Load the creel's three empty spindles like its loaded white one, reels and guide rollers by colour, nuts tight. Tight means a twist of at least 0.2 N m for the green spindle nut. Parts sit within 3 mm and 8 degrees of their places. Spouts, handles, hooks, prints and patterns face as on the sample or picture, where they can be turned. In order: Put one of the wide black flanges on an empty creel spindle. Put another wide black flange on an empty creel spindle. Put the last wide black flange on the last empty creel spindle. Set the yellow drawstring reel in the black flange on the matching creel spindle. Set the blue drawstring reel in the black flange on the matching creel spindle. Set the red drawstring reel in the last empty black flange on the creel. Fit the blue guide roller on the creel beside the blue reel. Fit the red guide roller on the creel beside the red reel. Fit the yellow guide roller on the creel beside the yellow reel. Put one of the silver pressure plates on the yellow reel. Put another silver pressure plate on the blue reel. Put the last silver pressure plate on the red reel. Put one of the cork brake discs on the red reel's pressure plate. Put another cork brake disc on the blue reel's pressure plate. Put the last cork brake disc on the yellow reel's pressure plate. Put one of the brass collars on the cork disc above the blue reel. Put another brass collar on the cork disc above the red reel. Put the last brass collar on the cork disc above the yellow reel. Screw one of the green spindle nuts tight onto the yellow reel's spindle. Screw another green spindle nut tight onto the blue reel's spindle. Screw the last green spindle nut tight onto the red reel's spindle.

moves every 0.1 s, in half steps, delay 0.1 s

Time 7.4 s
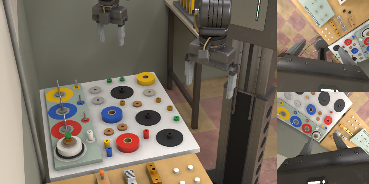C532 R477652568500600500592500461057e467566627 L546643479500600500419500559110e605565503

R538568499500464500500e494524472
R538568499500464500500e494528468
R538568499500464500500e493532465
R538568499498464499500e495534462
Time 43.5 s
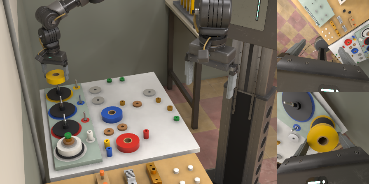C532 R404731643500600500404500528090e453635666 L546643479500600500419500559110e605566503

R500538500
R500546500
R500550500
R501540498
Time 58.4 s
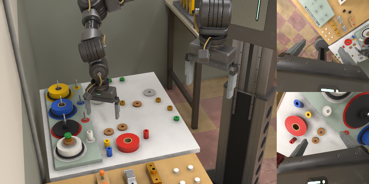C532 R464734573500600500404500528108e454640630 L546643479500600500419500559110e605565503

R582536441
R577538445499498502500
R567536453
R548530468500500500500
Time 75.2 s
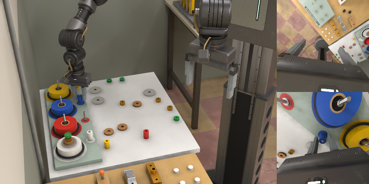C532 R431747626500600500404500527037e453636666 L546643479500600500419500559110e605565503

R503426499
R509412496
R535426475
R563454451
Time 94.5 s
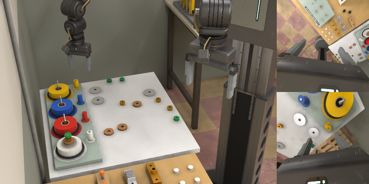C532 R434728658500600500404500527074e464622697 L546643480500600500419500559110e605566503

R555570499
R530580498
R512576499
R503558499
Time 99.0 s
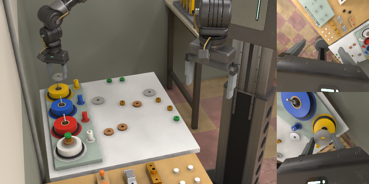C532 R404729642501600500404501527055e452630667 L546643479500600500419500559110e605565503

hold
hold
R502498501
hold
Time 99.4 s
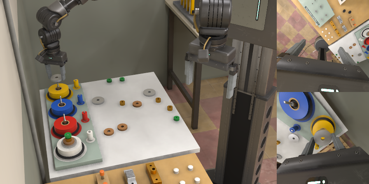C532 R404730642500600500404500527055e452630666 L546643480500600500419500559110e605565503

hold
R500512500
R502524501
R502530501
R500530500
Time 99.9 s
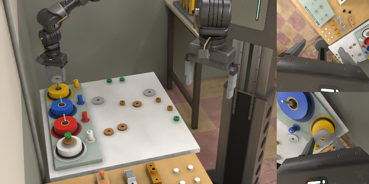C532 R404733643500600500404500527055e452633664 L546643479500600500419500559110e605565503

R500536500
R500540500
R501534498
R500520500
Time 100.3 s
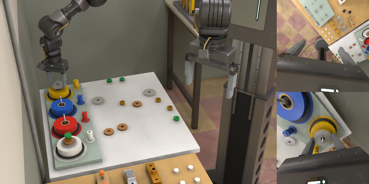C532 R404741643500600500404500527053e453638660 L546643479500600500419500559110e605565503

R501510498499500502505
hold
hold
hold
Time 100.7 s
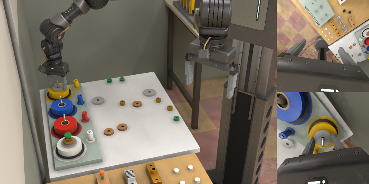C532 R404743643500600500404500528053e453638661 L546643480500600500419500559110e605565503

hold
R500502500501500498514
hold
hold
hold
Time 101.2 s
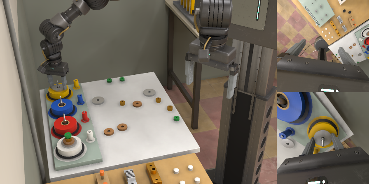C532 R404743642500600500404500527066e453639659 L546643479500600500419500559110e605565503

hold
hold
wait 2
R500482500500500500507
R500460500
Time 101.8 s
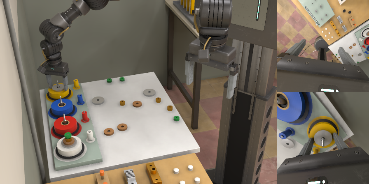C532 R404743642500600500404500527067e453639659 L546643479500600500419500559110e605565503

R502432501
R502412501
R502400501
R504400500
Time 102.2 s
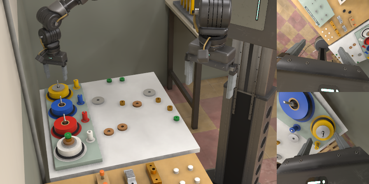C532 R404725643500600500404500528074e452627668 L546643480500600500419500559110e605565503

R518404496
R538420492
R565456491
R590494487
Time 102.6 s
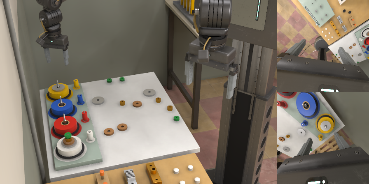C532 R412708641500600500404500527074e455620679 L546643479500600500419500559110e605565503

R598520485500500500500
R598536485
R593546485
R589552485
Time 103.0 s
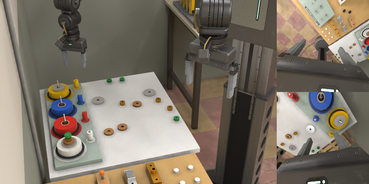C532 R432715638499600500404499527074e458621687 L546643480500600500419500559110e605565503

R583562486
R573570488
R554582491e490522475
R534592495e487524464
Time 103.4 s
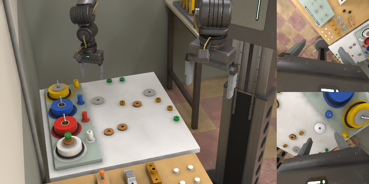C532 R448730635500600500404500528074e457625684 L546643480500600500419500559110e605565503

R513590497e490534463
R502584501e492534467
R500562500
R500538500
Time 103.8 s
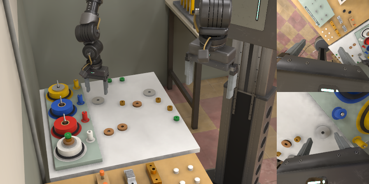C532 R449746635500600500404500528074e456631678 L546643479500600500419500559110e605565503

R502518501
hold
hold
hold
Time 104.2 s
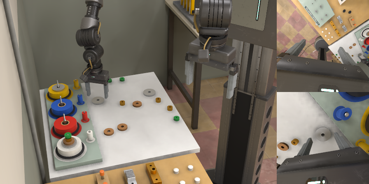C532 R449750635500600500404500528074e455634675 L546643480500600500419500559110e605565503

hold
R500516500
R500530500
R502532501
R501524503
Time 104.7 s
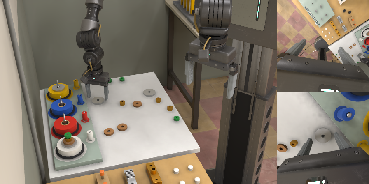C532 R449754635500600500404500528074e455636673 L546643480500600500419500559110e605565503

R500514500
hold
hold
R500498500500500500476
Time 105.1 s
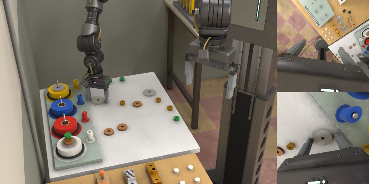C532 R449757635500600500404500528074e455637672 L546643479500600500419500559110e605565503

hold
hold
hold
hold
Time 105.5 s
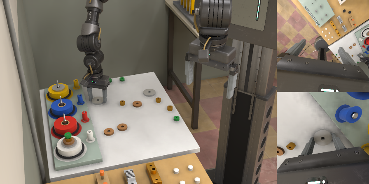C532 R449757635500600500404500528057e455637672 L546643479500600500419500559110e605565503

hold
R502480501500500500490
R500456500
R500428500
R496410495
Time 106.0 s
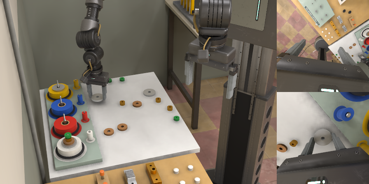C532 R449750635500600500404500527057e455635675 L546643479500600500419500559110e605565503

R472412479
R448428462
R428452448
R416468439
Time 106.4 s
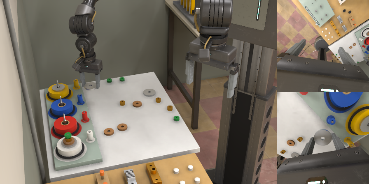C532 R439732628500600500404500527057e454627676 L547643480500600500419500559110e605565503

R413480438
R416484439e482500417
R422488442e485500411
R431492451
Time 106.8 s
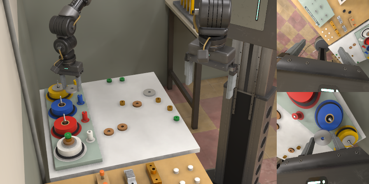C532 R421729615501600500404501527057e451628658 L546643479500600500419500559110e605565503

R450502466
R471508478
R488508492
hold
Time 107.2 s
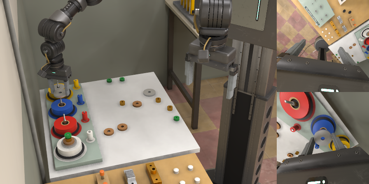C532 R413730610500600500404500527057e450630648 L546643479500600500419500559110e605565503

hold
hold
R500498500
hold
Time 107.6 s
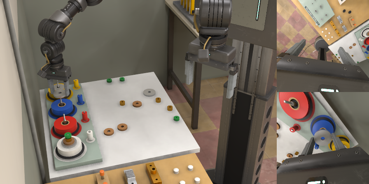C532 R413730610500600500404500527057e450630648 L546643480500600500419500559110e605565503

R500502500
R500512500
R502522501
R502528501
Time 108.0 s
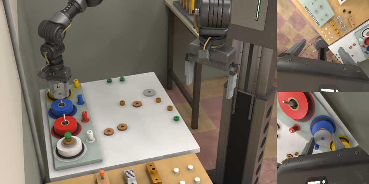C532 R413732610500600500404500527057e450631647 L546643480500600500419500559110e605565503

R500532500
R500538500
R500540500
R500532500
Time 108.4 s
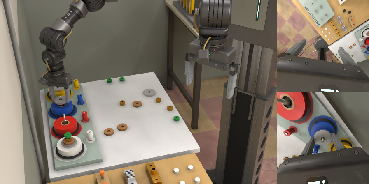C532 R413740610500600500404500527057e451636644 L546643479500600500419500559110e605565503

R501520498
R500508500
hold
hold
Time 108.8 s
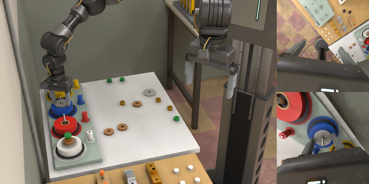C532 R413743610500600500404500527057e452638643 L546643479500600500419500559110e605565503

hold
R500502500500500500510
hold
hold
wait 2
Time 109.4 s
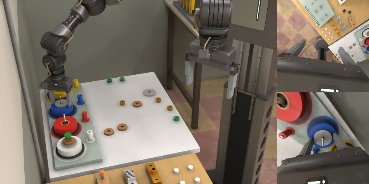C532 R413743610500600500404500527067e452638643 L546643479500600500419500559110e605565503

hold
R500480500500500500507
R500458500
R502430501
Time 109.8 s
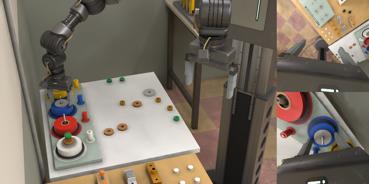C532 R413739610500600500404500527074e451635645 L546643479500600500419500559110e605565503

R505414503
R524416510
R548434520
R570468531
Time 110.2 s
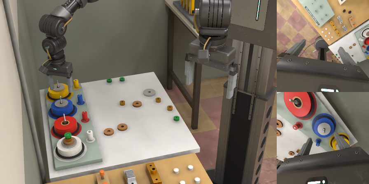C532 R418722612500600500404500527074e450625656 L546643479500600500419500559110e605565503

R586498537
R594520541
R594526541
R592530540
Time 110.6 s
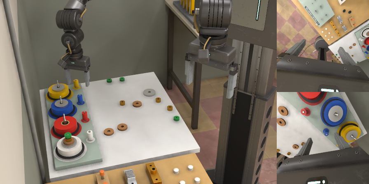C532 R437725620499600500404499527074e453625671 L546643480500600500419500559110e605565503

R593530538
R593528538
R593528538e510502530
R590528539
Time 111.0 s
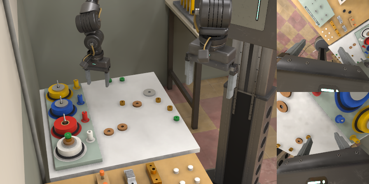C532 R455730628500600500404500527074e455627678 L546643479500600500419500559110e605565503

R590528539
R592528540
R593528538
R593530538
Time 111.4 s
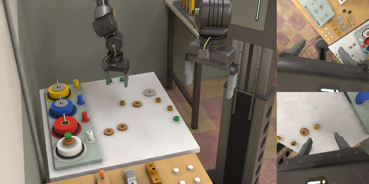C532 R477737637500600500404500528074e457630682 L546643479500600500419500559110e605566503

R591530537
R590530539
R588530538
R581530535e505538489
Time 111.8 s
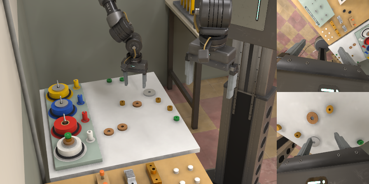C532 R497744645500600500404500528074e458637682 L546643479500600500419500559110e605566503

R570530531
R548526520
R526520511
R511510505
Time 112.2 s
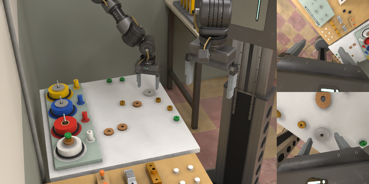C532 R508750650500600500404500528074e460644680 L546643479500600500419500559110e605566503

hold
R501500498
hold
hold
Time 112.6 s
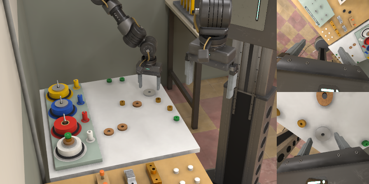C532 R509750650500600500404500528074e460644680 L546643479500600500419500559110e605566503

hold
R500516500
R500530500
R500532500
R500524500
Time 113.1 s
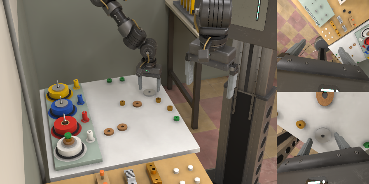C532 R509754650500600500404500528074e460648679 L546643480500600500419500559110e605566503

R500514500
hold
hold
R500498500500500500475
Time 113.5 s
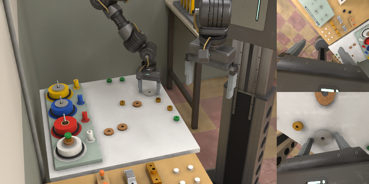C532 R508757650500600500404500528074e461649679 L546643479500600500419500559110e605566503

hold
R500500500
hold
hold
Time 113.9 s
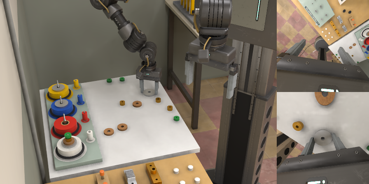C532 R508757650500600500404500528057e461648679 L546643479500600500419500559110e605566503

hold
R500500500500500500491
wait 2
R494484495
R484466487
R464456468
R444456451
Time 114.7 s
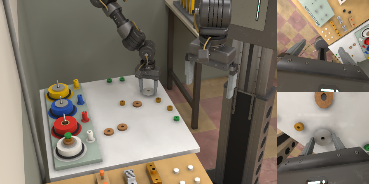C532 R506752648500600500404501528057e459644679 L546643480500600500419500559110e605566503

R430464440e479464467
R423472436
R422476433
R422478433
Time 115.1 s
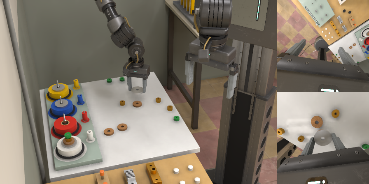C532 R490745635501600500404501528057e455637673 L546643479500600500419500559110e605566503

R424480434
R424480434
R423478431
R423478431e488480453
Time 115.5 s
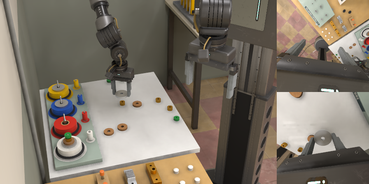C532 R473740621501600500404501528057e453634665 L546643480500600500419500559110e605566503

R423480431e490484450
R422480433e491488451
R422478433
R424478434
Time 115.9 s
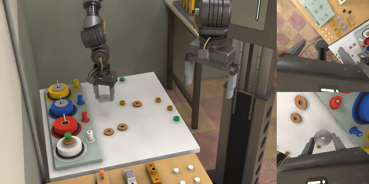C532 R456736606501600500404501528057e451631654 L546643479500600500419500559110e605566503

R424478434
R422480433
R422480433
R424480432
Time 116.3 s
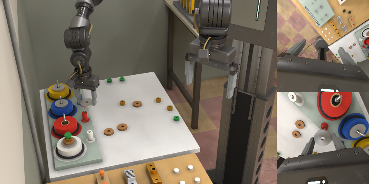C532 R441732594501600500404501528057e450630644 L546643480500600500419500559110e605565503

R427484436
R436492445
R454500463
R474506480
